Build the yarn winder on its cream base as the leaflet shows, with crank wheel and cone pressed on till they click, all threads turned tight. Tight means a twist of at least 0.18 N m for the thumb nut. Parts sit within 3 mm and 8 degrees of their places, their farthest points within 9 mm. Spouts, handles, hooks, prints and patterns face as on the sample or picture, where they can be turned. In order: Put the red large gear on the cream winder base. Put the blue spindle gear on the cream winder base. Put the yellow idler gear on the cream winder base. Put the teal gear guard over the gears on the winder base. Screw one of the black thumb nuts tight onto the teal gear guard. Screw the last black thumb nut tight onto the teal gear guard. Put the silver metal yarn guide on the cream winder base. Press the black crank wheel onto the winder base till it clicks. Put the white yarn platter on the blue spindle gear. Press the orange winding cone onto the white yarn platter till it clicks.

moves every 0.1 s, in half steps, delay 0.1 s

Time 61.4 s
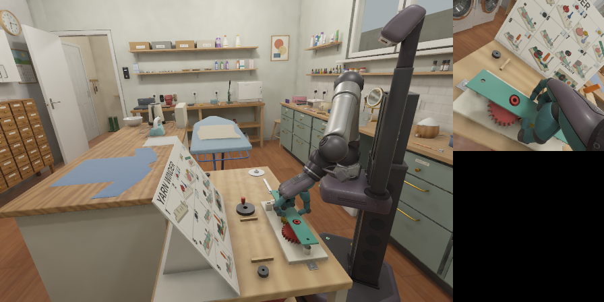C519 R543605391498600498400498490024t516520607i517573608m506545563r490543556l478542551e612514465

hold
R503500501
R504502500
R504504500
R503506501
R501508502
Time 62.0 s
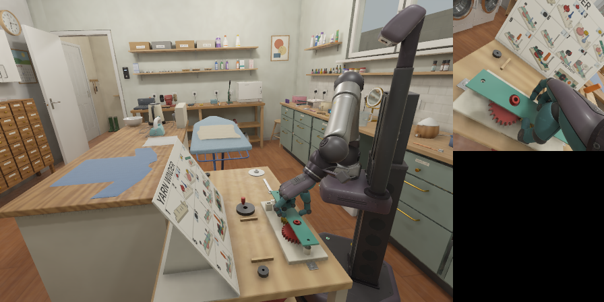C519 R543605390498600498400498490024t516520607i517573608m506545563r490543556l478542551e612514465

R501510502
R501512502
R501514502
R501514502
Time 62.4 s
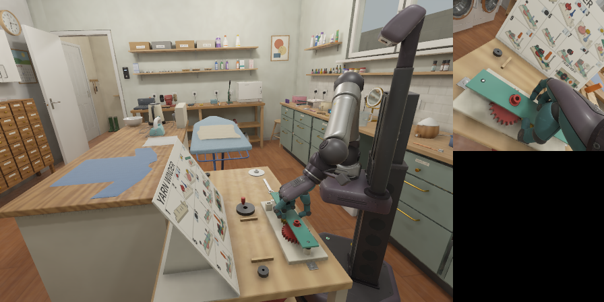C519 R543607390498600498400498490024t516520607i517573608m506545563r490543556l478542551e612514464

R501514502
R501512502
R501510502
hold
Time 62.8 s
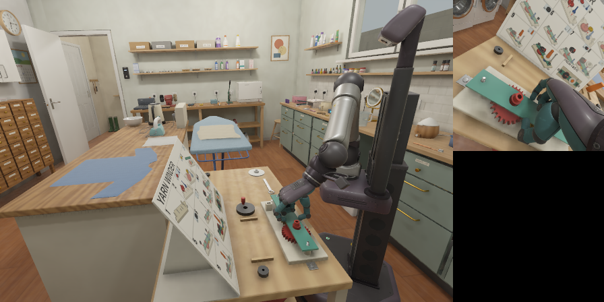C519 R543609390498600498400498490024t516520607i517573608m506545563r490543556l478542551e612515463

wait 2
Rt501505499i501494498
Rt500500501i500499500
R501498502t499498500i500502500
R503496501t499496500i500505500
R503488501t499491506i499510506m500499503r500499502l500499501
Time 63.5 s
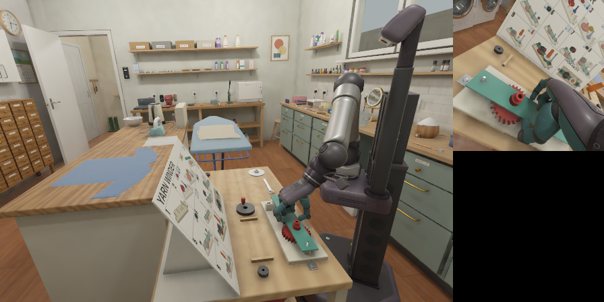C519 R543610390498600498400498490025t516519607i517574608m506545563r490543556l478542551e611515463

R503478501t499493505i498508506m500499506r500498505l501497503
R501464502t500496504i499504504r500499504l500499504
R501452502t500499501i499500500m500500506r500497504l501499503
R501452502m500500506r500498504l500501504
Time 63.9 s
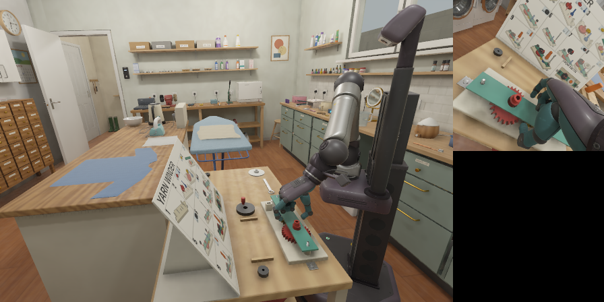C519 R543606390498600498400498490037t515511612i515583614m506544569r490542560l478540554e612515464

R501458502l501499504
Rl501499504
Rr500500502
R501494502502500499500
